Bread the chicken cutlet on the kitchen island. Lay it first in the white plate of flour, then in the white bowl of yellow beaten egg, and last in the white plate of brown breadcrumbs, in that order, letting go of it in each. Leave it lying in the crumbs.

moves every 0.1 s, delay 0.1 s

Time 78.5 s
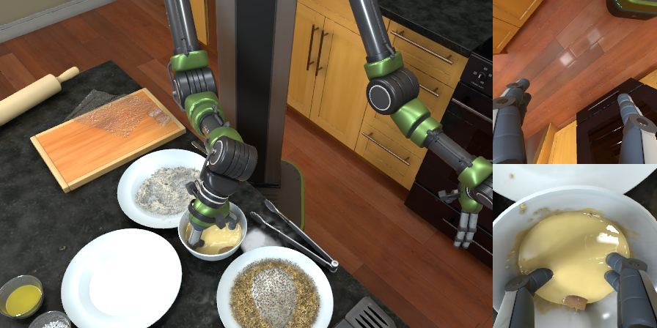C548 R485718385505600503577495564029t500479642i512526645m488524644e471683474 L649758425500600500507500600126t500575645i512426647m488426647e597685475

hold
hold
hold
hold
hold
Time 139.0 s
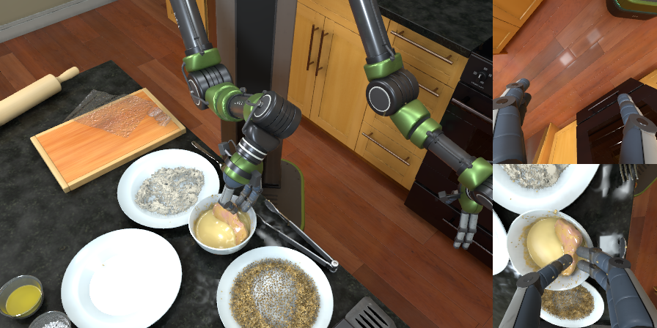C548 R499702396491599492576512563006t500488645i512511647m488511647e480686481 L649758425500600500507500600126t500575645i512426647m488426647e597685476

hold
hold
hold
hold
hold
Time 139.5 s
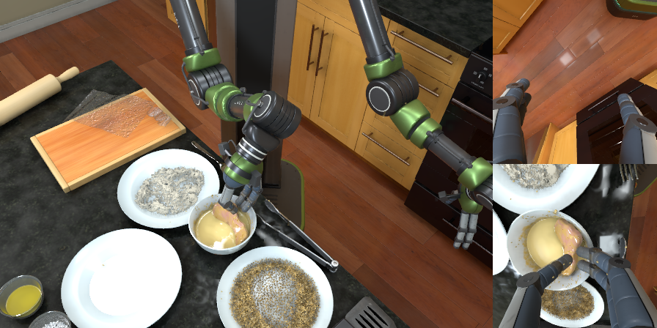C548 R499702396491599492576512563006t500488645i512511647m488511647e480686481 L649758425500600500507500600126t500575645i512426647m488426647e597685476

hold
hold
R499499500500501499500
R496499497504503495500
R493498492508506490500
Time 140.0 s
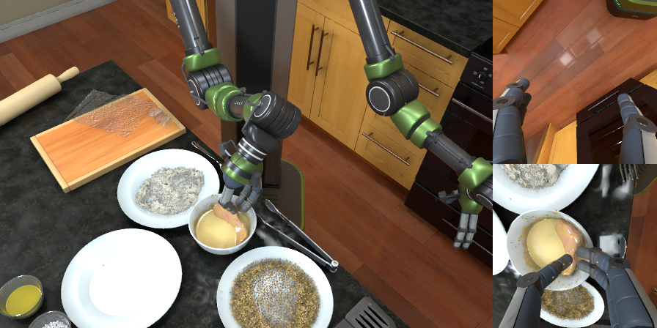C548 R499702396491599492577512563006t500488645i512511647m488511647e480686481 L649758425500600500507500600126t500575645i512426647m488426647e597685476

R488497488511508486500
R486496487511510484500
R485497489511510484500
R486498492510509484500
R491499496507507489500
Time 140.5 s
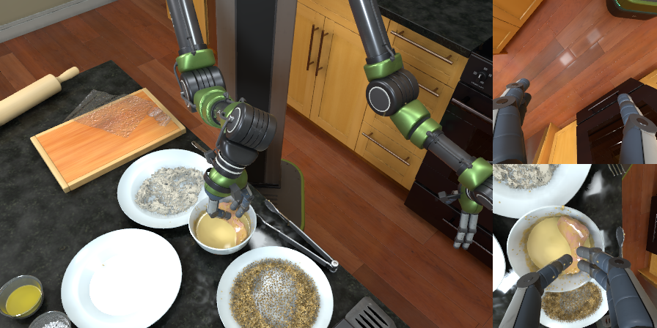C548 R495701391511599507584486553006t500488645i512511647m488511647e476680471 L649758425500600500507500600126t500575645i512426647m488426647e597685476

R495499499
R499499500501501498500
hold
hold
R499501501500500499500t500496500i500504500m500504500
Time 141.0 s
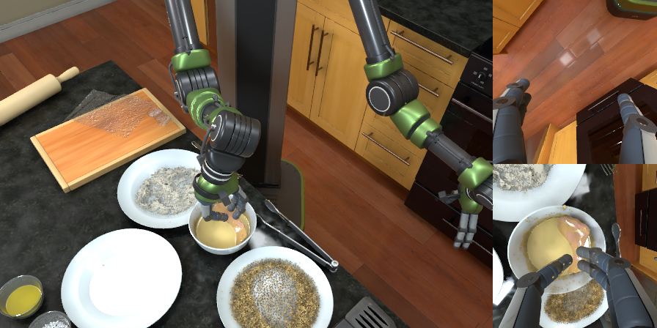C548 R494701390520597511585477548006t500488645i512511647m488511647e473678468 L649758425500600500507500600126t500575645i512426647m488426647e597685476

R499504502501500498500t500488500i500513500m500513500
R499507502t500480500i500521500m500521500
R499510502501500498500t500474500i500526500m500526500
R499513501501500497500t500480500i500520500m500521500
R499516501501500497500
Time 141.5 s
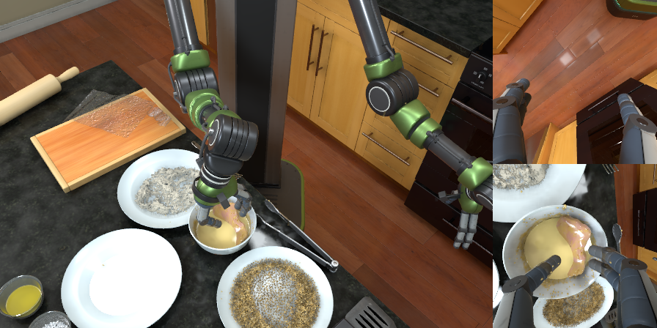C548 R494704391522597513584475548049t500466646i512532647m488532647e473678468 L649758425500600500507500600126t500575645i512426647m488426647e597685476

R499516501i500506500
R499514501
R499511501
R498507501
hold
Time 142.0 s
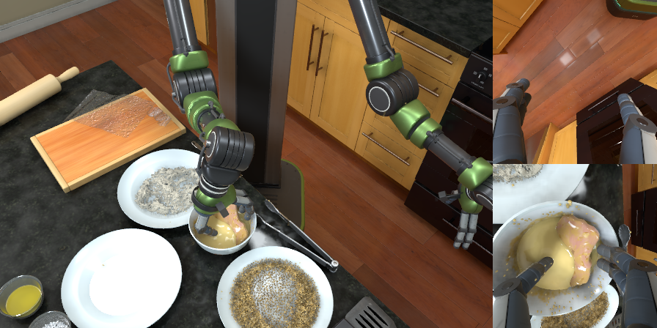C548 R494710390524596514584473548065t500458646i512541647m488541647e471680470 L649758425500600500507500600126t500575645i512426647m488426647e597685476

hold
hold
R500500501
hold
hold
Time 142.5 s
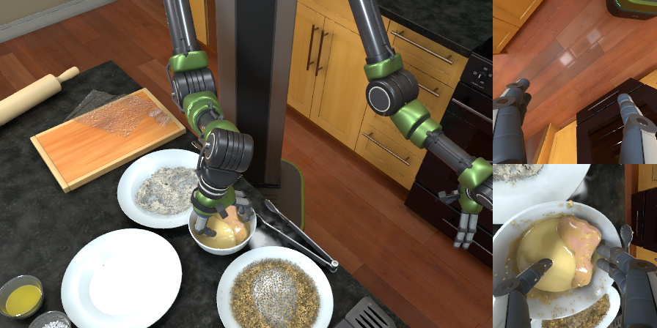C548 R493711390524596514584473548065t500458646i512540647m488540647e471680470 L649758425500600500507500600126t500575645i512426647m488426647e597685476

hold
Ri500502500
hold
hold
hold
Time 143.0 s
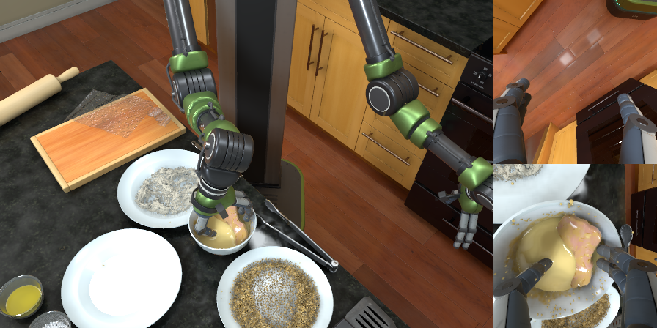C548 R493711390524596514584472548065t500458646i512540647m488540647e471680470 L649758425500600500507500600126t500575645i512426647m488426647e597685476

Rm500502500
hold
Ri500502500
hold
hold
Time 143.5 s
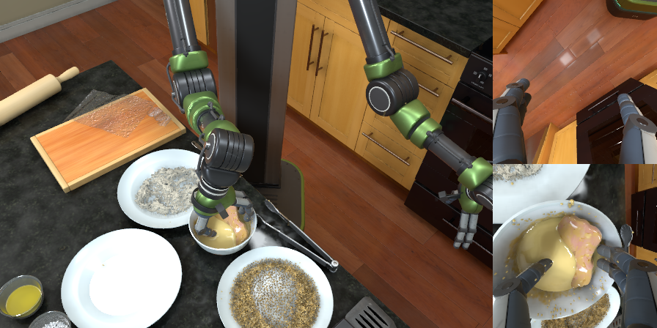C548 R493711390524596514584473548065t500458646i512541647m488541647e471680470 L649758425500600500507500600126t500575645i512426647m488426647e597685476

Ri500502500
hold
R499500502
R498503501
R497505501
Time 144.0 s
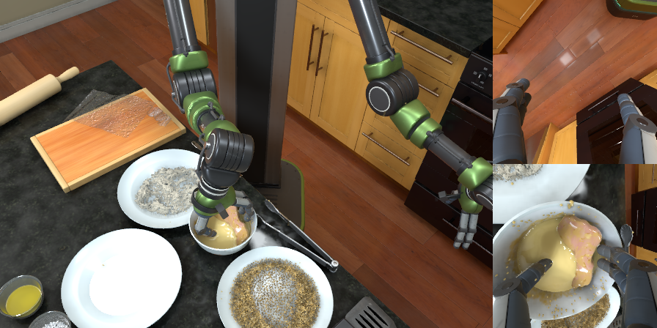C548 R493711390524596514584473548066t500458646i512541647m488541647e471680470 L649758425500600500507500600126t500575645i512426647m488426647e597685476

R496507500499500502500
R496506500497500505500m500500499
R496506500496500507500i500502500m500499500
R497504500494500509500
R497503499494500510500
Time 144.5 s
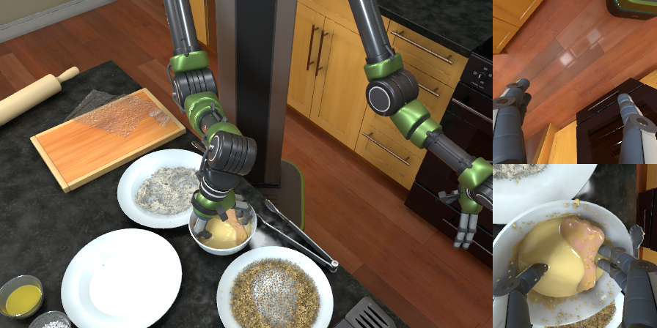C548 R492714390517598510585480548065t500459646i512541647m488541646e472681471 L649758425500600500507500600126t500575645i512426647m488426647e597685476

R497502500494500511500
R497502500t500499500
R498501501497500504500t500498500
hold
Rm500501500
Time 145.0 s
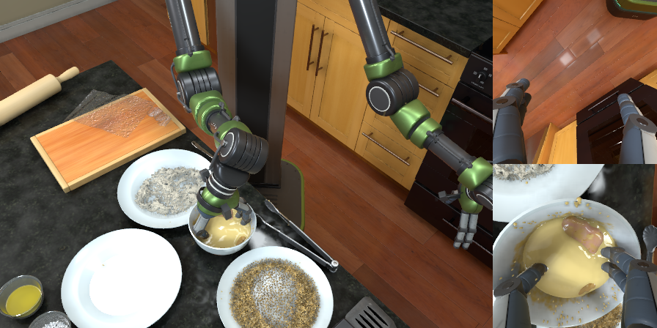C548 R491714389508600505587491549064t500459646i512540647m488540647e474682473 L649758425500600500507500600126t500575645i512426647m488426647e597685476

hold
hold
Rt500498499i500504500
Rm500502500
hold
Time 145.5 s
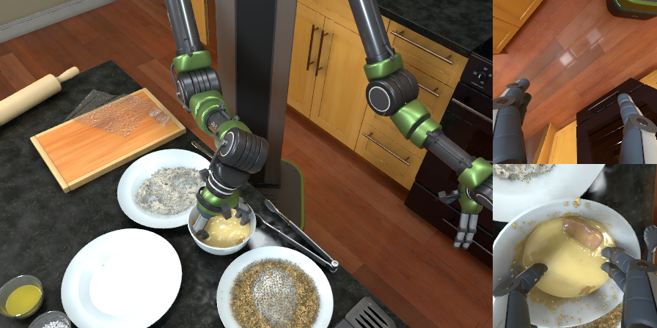C548 R491714389508600504587491549064t500459645i512540647m488540647e474682473 L649758425500600500507500600126t500575645i512426647m488426647e597685476

Rt500497500
Ri500505500
Rm500503500
hold
Ri500506500
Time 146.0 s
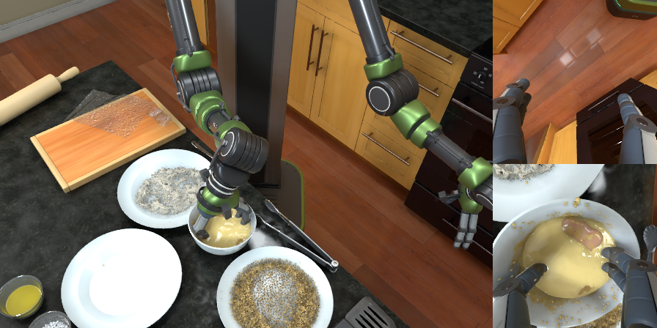C548 R491714389508600504587491549064t500458645i512540647m488540647e474682473 L649758425500600500507500600126t500575645i512426647m488426647e597685476

Rm500504500
hold
hold
Ri500506500
Rt500497500m500504500
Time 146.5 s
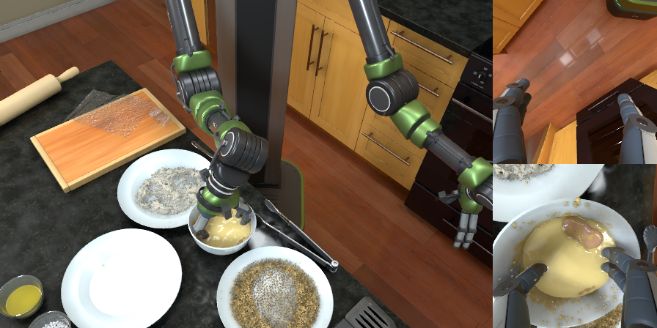C548 R491714389508600504587491549065t500458645i512540647m488540647e474682473 L649758425500600500507500600126t500575645i512426647m488426647e597685476

R498500501499500503500i500507500
R497498500497500506500
R496496499495500509500m500504500
R495495499493500511500t500497500m500504500
R495493499493500512500
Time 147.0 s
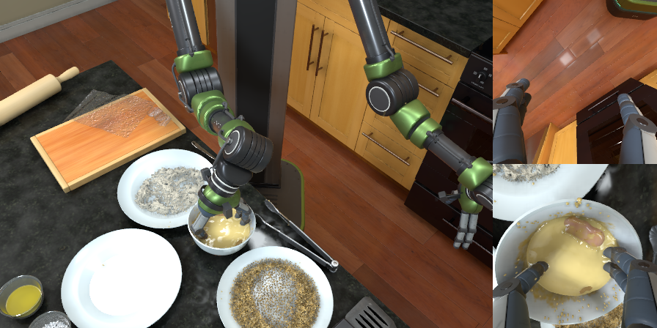C548 R490713388502600501587498549070t500457645i512543647m488543647e474682474 L649758425500600500507500600126t500575645i512426647m488426647e597685476

R495491499492500514500t500504500i500498500m500497500
R495489499491500515500t500510499i500492499m500492499
R496489500491500515500t500515498i500488499m500488499
R496490500493500512500t500513498i500488499m500488499
R497493500t500494501i500502501m500502501
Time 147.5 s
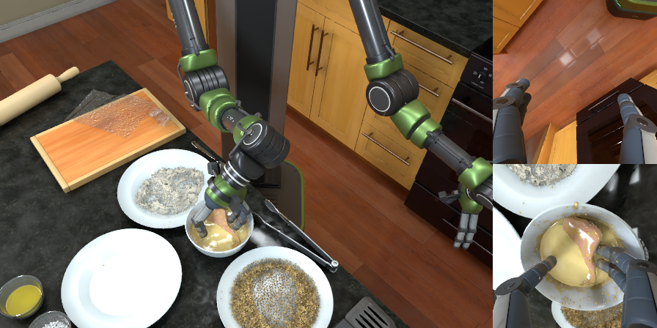C548 R488709387480597489585523548050t500468644i512536646m488536646e478684477 L649758425500600500507500600126t500575645i512426647m488426647e597685476

R497497500498500503500i500506501
Ri500508501m500508501
Ri500505500
hold
Ri500501499m500499499
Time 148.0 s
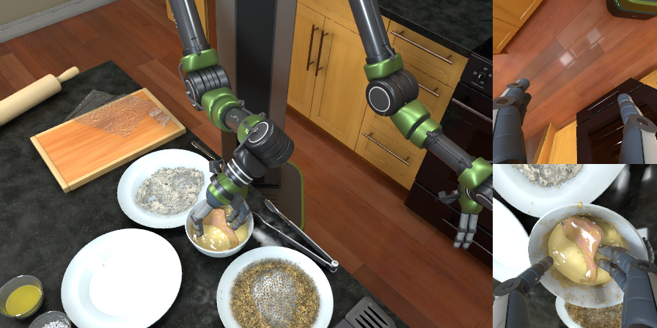C548 R487708387477597487584526548068t500458646i512543647m488543647e479684477 L649758425500600500507500600126t500575645i512426647m488426647e597685476

Ri500498500
hold
R499499501m500499500
Ri500498500
hold
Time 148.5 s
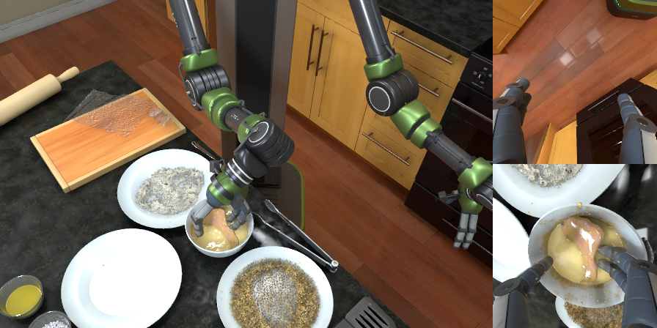C548 R487708387477597487584526548067t500458646i512543647m488542646e479684477 L649758425500600500507500600126t500575645i512426647m488426647e597685476

Ri500498499
Ri500498499
hold
Ri500498500
hold
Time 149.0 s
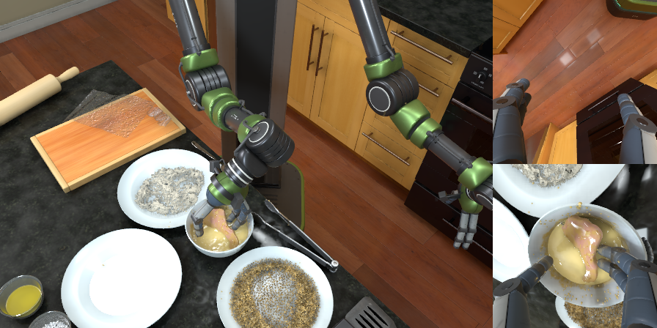C548 R487708387477597487584526548066t500458646i512541646m488541646e479684477 L649758425500600500507500600126t500575645i512426647m488426647e597685476

hold
hold
R500498502499500502500t500507500i500493500m500493500
R501496502498500504500t500512500i500488500m500488500
R500495502497500506500t500512500i500488500m500488500
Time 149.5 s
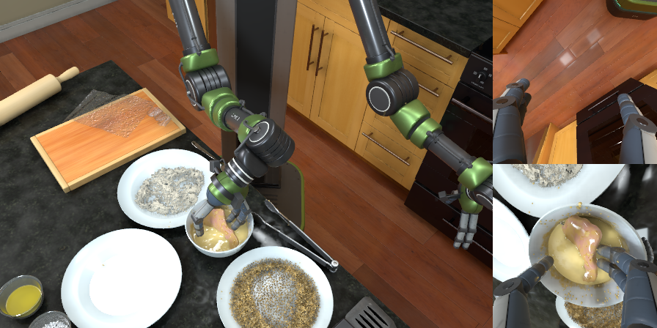C548 R488708387476596486584528547057t500463646i512537646m488537647e479684478 L649758425500600500507500600126t500575645i512426647m488426647e597685476

R499494501496500506500t500503500i500493500m500493500
R497494501496500507500t500504499
R497494500496500507500t500504500i500497500m500497500
R496494500496500507500i500495500m500495500
R496494499496500507500
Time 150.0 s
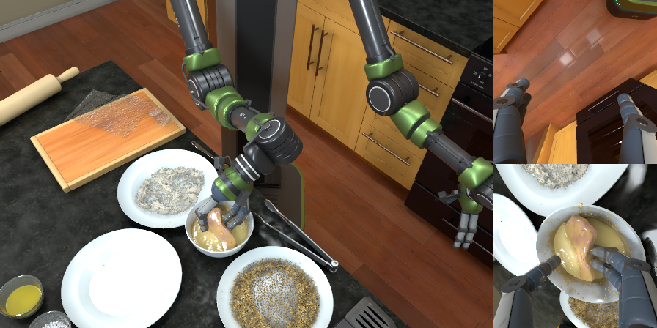C548 R487705387467593482581537546043t500471645i512531647m488531647e480684479 L649758425500600500507500600126t500575645i512426647m488426647e597685476

R494494499496500507500t500502500i500499500m500498500
R494495499496500506500t500507498i500495499m500495499
R494497499497500504500t500500499i500497500m500497500
Rt500499500i500496500m500497500
Rm500498500
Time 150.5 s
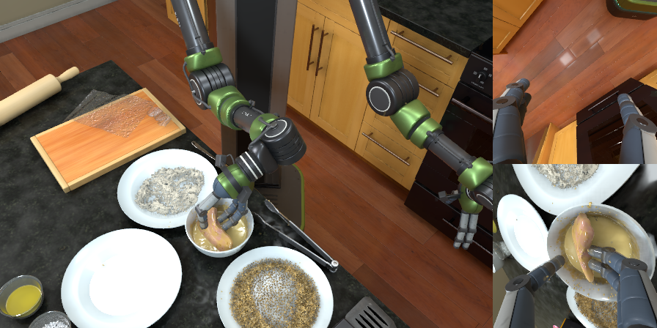C548 R486703386460589477577546544034t500476645i512527646m488527646e481685480 L649758425500600500507500600126t500575645i512426647m488426647e597685476

Rm500498500
hold
hold
hold
hold
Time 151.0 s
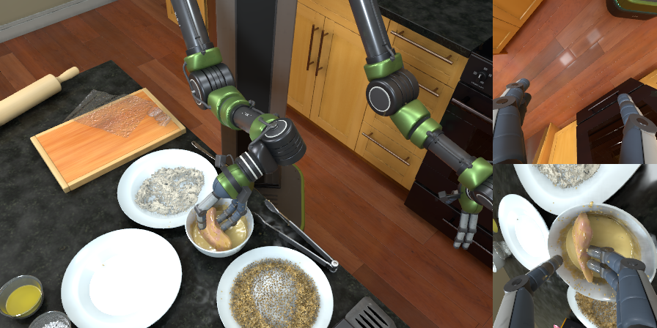C548 R486703386460588477577547544035t500473645i512526646m488526646e481685480 L649758425500600500507500600126t500575645i512426647m488426647e597685476

hold
hold
hold
hold
hold
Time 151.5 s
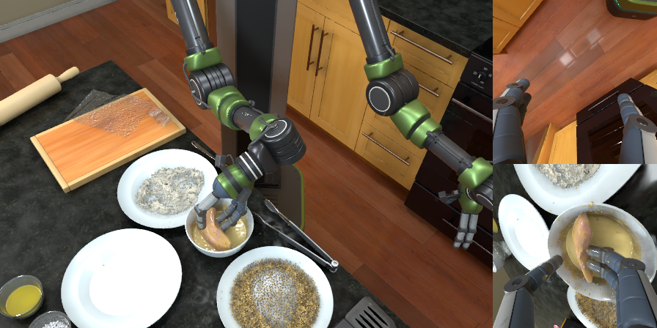C548 R486703386460588477577547544035t500473645i512526646m488525646e481685480 L649758425500600500507500600126t500575645i512426647m488426647e597685476

Rm500500501
hold
Ri500500501
hold
hold
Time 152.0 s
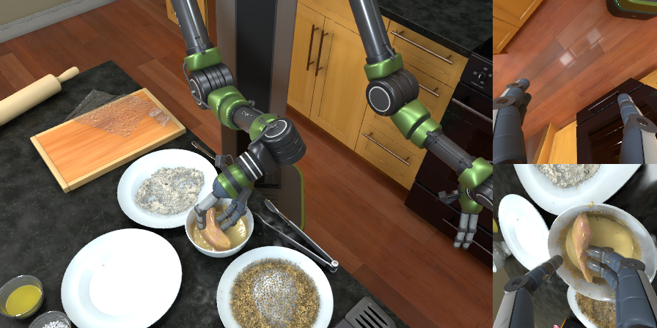C548 R486703386460588477577547544035t500473645i512526647m488526647e481685480 L649758425500600500507500600126t500575645i512426647m488426647e597685476

hold
hold
Ri500499500
Rm500500499
hold
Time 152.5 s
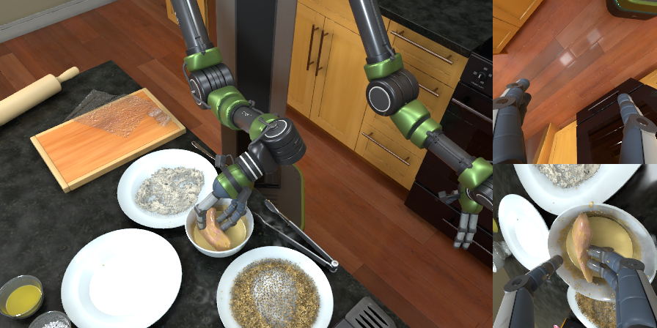C548 R486703386460588477577547544036t500473645i512526647m488526647e481685480 L649758425500600500507500600126t500575645i512426647m488426647e597685476

Ri500499499
hold
hold
hold
hold
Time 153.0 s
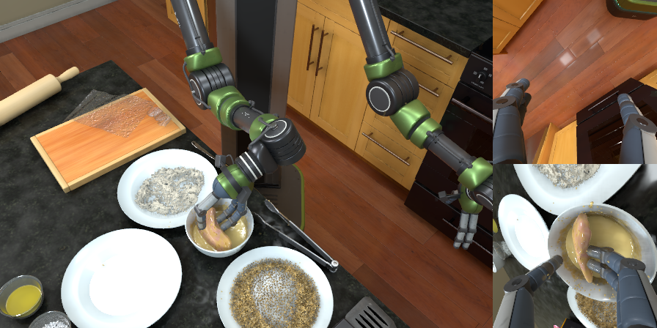C548 R486703386460589477577547544035t500473645i512525646m488526646e481685480 L649758425500600500507500600126t500575645i512426647m488426647e597685476

Rm500500501
hold
hold
Ri500501500
hold
